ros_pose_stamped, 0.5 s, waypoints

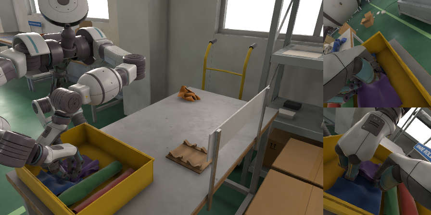R 719 -411 894, -4 15 -99, 0 99 15, 0, tips 22 46 153, 31 65 155, 6 65 153. L 620 -410 892, 3 15 -99, 0 99 15, 2, tips 20 -45 153, 31 -67 154, 6 -68 155. Base. Camera 1388 -721 1465, -57 71 -42, 78 63 1
right_pose: {position: {x: 0.7193, y: -0.4112, z: 0.8936}, orientation: {x: 0.003, y: -0.997, z: -0.077, w: 0.020}}
right_gripper: {position: 0.0000}
right_thumb: {thumb_x: 0.0216, thumb_y: 0.0462, thumb_z: 0.1531}
right_index: {index_x: 0.0305, index_y: 0.0650, index_z: 0.1553}
right_middle: {middle_x: 0.0060, middle_y: 0.0652, middle_z: 0.1530}
left_pose: {position: {x: 0.6195, y: -0.4097, z: 0.8925}, orientation: {x: -0.001, y: 0.997, z: 0.077, w: 0.016}}
left_gripper: {position: 0.0016}
left_thumb: {thumb_x: 0.0201, thumb_y: -0.0452, thumb_z: 0.1530}
left_index: {index_x: 0.0307, index_y: -0.0667, index_z: 0.1542}
left_middle: {middle_x: 0.0056, middle_y: -0.0677, middle_z: 0.1547}
base: {forward: 0.0000, left: 0.0000, turn_left: 0.000}

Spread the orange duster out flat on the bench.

right_pose: {position: {x: 0.7201, y: -0.4173, z: 0.8886}, orientation: {x: 0.002, y: -0.999, z: -0.032, w: 0.021}}
right_gripper: {position: 0.0231}
right_thumb: {thumb_x: 0.0216, thumb_y: 0.0356, thumb_z: 0.1531}
right_index: {index_x: 0.0296, index_y: 0.0788, index_z: 0.1549}
right_middle: {middle_x: 0.0060, middle_y: 0.0796, middle_z: 0.1549}
left_pose: {position: {x: 0.6199, y: -0.4157, z: 0.8878}, orientation: {x: -0.001, y: 0.999, z: 0.032, w: 0.015}}
left_gripper: {position: 0.0229}
left_thumb: {thumb_x: 0.0212, thumb_y: -0.0364, thumb_z: 0.1535}
left_index: {index_x: 0.0297, index_y: -0.0792, index_z: 0.1551}
left_middle: {middle_x: 0.0055, middle_y: -0.0797, middle_z: 0.1549}
base: {forward: 0.0000, left: 0.0002, turn_left: 0.000}
